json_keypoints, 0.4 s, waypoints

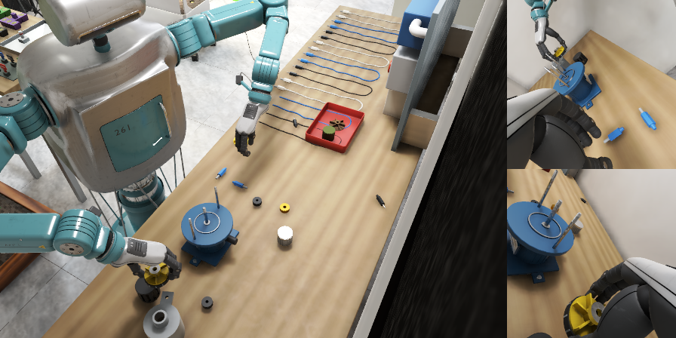R 531 -216 113, 0 0 -100, 65 76 0, 50, tips 16 14 124, 21 79 126, 4 79 126. L 384 209 109, 1 -1 -100, -35 93 -1, 27, tips 15 -26 124, 21 -68 126, 4 -68 125. Camera 1016 -354 920, -50 46 -73, 70 71 -3
{"right": {"points": [530.8, -216.3, 233.2, 508.6, -242.7, 113.1, 553.8, -189.3, 113.4], "thumb": [15.9, 14.0, 124.2], "index": [21.0, 78.7, 125.5], "middle": [3.9, 79.4, 125.5]}, "left": {"points": [382.6, 210.4, 228.8, 375.4, 231.3, 108.5, 392.0, 187.5, 109.0], "thumb": [15.3, -25.8, 124.2], "index": [21.1, -67.6, 125.7], "middle": [3.7, -67.6, 125.1]}}

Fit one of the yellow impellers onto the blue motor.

{"right": {"points": [531.0, -216.4, 233.0, 513.4, -237.2, 112.9, 549.1, -195.1, 113.1], "thumb": [17.1, 30.8, 121.4], "index": [20.3, 68.4, 124.4], "middle": [4.0, 73.2, 124.6]}, "left": {"points": [307.7, 274.9, 188.0, 310.6, 297.7, 67.9, 304.6, 251.3, 68.1], "thumb": [15.5, -25.9, 124.3], "index": [21.0, -67.6, 125.7], "middle": [3.7, -67.6, 125.0]}}
